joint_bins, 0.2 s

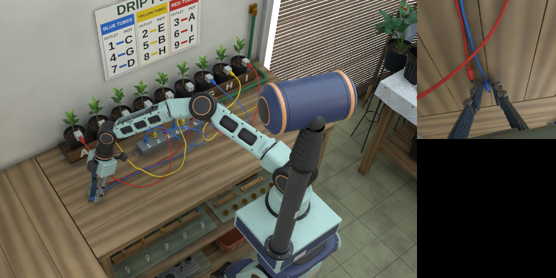R joints -13 75 51 61 -41 50 -45, 540 470 24, -4 34 -94, -99 -13 -1, 26. Torso joints 368. Base. Camera -536 780 1486, 54 -41 -73, -58 -82 4

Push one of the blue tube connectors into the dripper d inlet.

128 128 128 129 128 128 128 47 128 128 128 128
